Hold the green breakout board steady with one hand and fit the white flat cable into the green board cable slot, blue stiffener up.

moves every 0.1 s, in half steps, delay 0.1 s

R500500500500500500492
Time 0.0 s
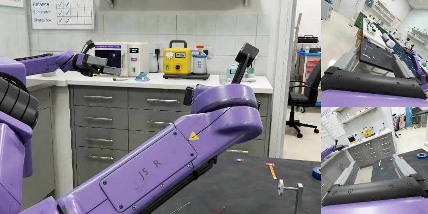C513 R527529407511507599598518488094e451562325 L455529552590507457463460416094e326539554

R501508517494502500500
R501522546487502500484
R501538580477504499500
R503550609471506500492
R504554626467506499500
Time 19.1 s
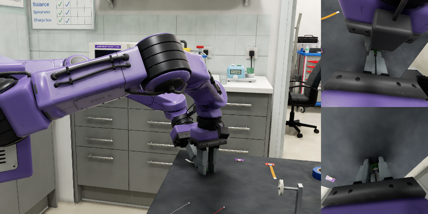C513 R533595471500600500412500453025e499513399 L530592477535565433411500454006e431530521

hold
hold
hold
hold
hold
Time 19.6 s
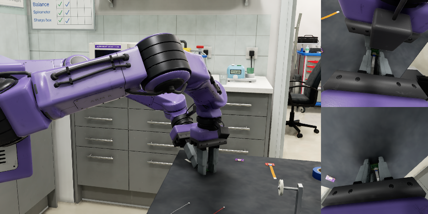C513 R533595471500600500412500453025e499513399 L529592477535565433411500454020e431530521

R500502500500500500515 L496494505502500501507
L494484513504500501500
L489466524507500504507
R502502501 L483452535509500505500
R502496501500500500504 L476438545511500505506
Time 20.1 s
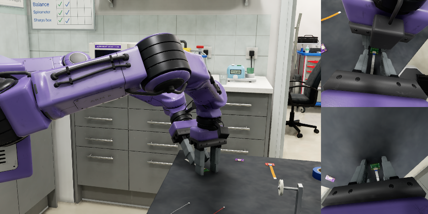C513 R533595471500600500412500453040e499513399 L528589479534567434411500454034e430527522

R502484501 L472428552511500505500
R502466499500500500503 L472426552510500507500
R504446495 L473432548510500507500
R506434487500500500503 L479450536
R510426482 L487470521
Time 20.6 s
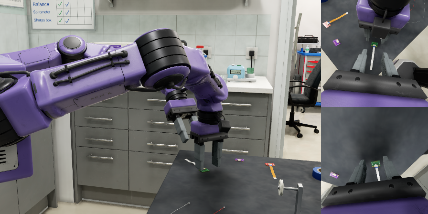C513 R533590470500600500412500453050e499511398 L523576489532573440411500454040e425514527

R510426480
R510432482
R506448485
R505468491
hold
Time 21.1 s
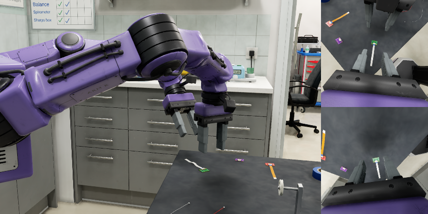C513 R535576467500600500412500453050e497505394 L522573491531574440411500454040e424512528

hold
hold
hold
hold
hold
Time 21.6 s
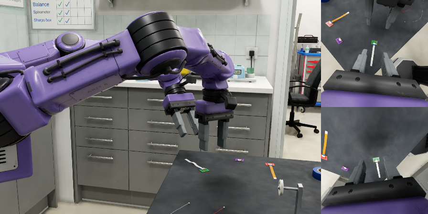C513 R535575467500600500412500453050e497504394 L522573491531574440411500454040e424512528

hold
hold
hold
hold
hold
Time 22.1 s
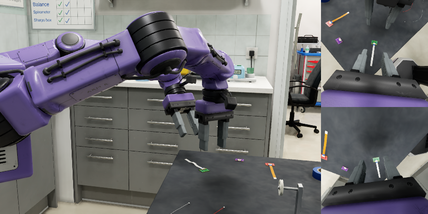C513 R535575467500600500412500453050e497504394 L522573491531574440411500454040e424512528

done
